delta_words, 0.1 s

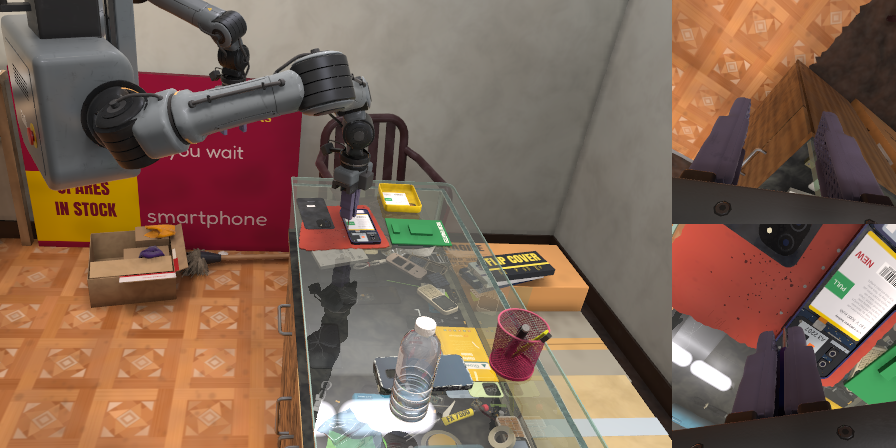R 95 691 1259, 0 100 0, 56 0 83, 9. L -235 662 1649, 0 100 -1, 83 0 56, 50. Base. Camera 1723, 5 50 87, 100 -9 0

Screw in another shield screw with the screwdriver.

R right 0 tipaway 0 close 9 B500500500
